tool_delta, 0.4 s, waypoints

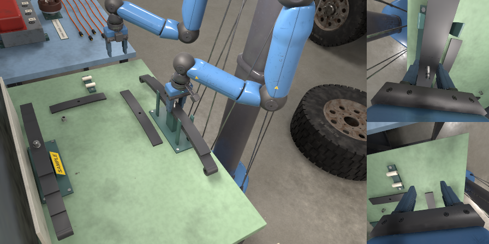R -224 783 1188, 0 100 0, 87 0 49, 62. L 50 804 874, -6 99 10, -87 0 -50, 44. Base. Camera 1775, 7 71 70, 99 -10 0

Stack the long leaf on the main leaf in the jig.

R500501500 L501499503500500500514 B500500500
